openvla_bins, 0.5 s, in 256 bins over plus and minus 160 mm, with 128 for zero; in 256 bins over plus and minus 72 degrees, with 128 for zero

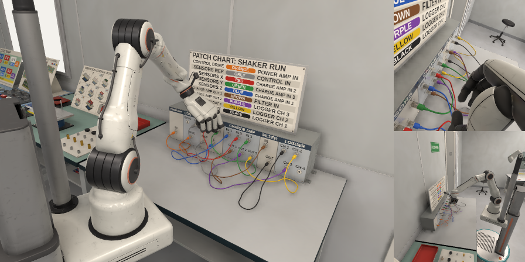R 55 -3 1306, 11 76 64, 78 34 -53, 10, tips 24 44 155, 25 87 157, 9 62 105, -14 57 94, -31 56 84. Base. Camera 705, 3 -91 -41

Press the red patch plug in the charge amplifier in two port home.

163 147 135 130 124 131 9 128 131 127 128 125 127 128 128 126 128 128 126 129 128 127 128 128 128
